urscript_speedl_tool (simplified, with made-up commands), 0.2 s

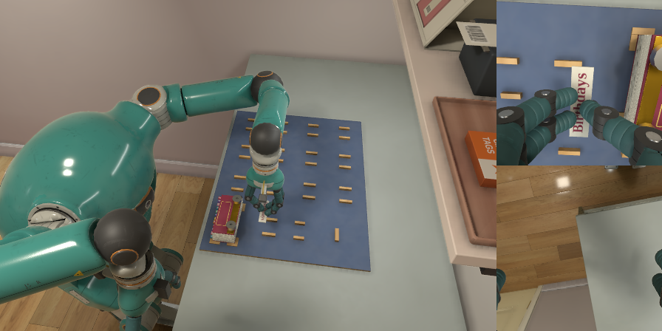R -163 681 321, 0 100 0, 27 0 96, 126, tips 0 -75 146, 12 74 147, -12 74 147. L 40 842 696, 1 100 0, -99 1 15, 2, tips 0 9 146, 12 -10 147, -12 -10 147. Base. Camera 1754, 0 70 71, 100 0 0

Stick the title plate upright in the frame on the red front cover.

right: speedl(in_tool([0.000, 0.000, 0.000, 0.00, 0.00, 0.00]), a=5)
right: rq_move(0)
right: set_thumb([0.000, 0.000, 0.000])
right: set_index([0.000, 0.000, 0.000])
right: set_middle([0.000, 0.000, 0.000])
left: speedl(in_tool([-0.004, 0.262, 0.008, 0.00, 0.00, 0.00]), a=5)
left: rq_move(255)
left: set_thumb([0.000, 0.000, 0.000])
left: set_index([0.000, 0.000, 0.000])
left: set_middle([0.000, 0.000, 0.000])
set_base([0.000, 0.000, 0.00])
